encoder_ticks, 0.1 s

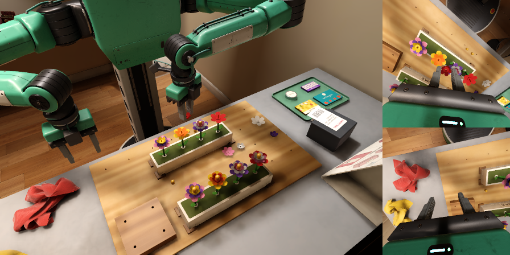R joints 96 67 -95 122 -88 89 -126, 477 -325 204, -1 0 -100, 0 100 0, 60. L joints 95 19 -94 109 93 -86 115, 478 -9 199, 0 0 -100, -43 90 1, 26. Torso joints 642. Base. Camera 1005 -261 709, -64 32 -70, 49 87 -5
3136,2816,972,3432,1051,3065,613,60,3127,2263,978,3290,3112,1066,3360,26,642,0,0,2048

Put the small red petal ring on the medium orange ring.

3139,2815,974,3432,1054,3068,614,61,3116,2227,967,3256,3099,1079,3290,25,640,0,0,2048
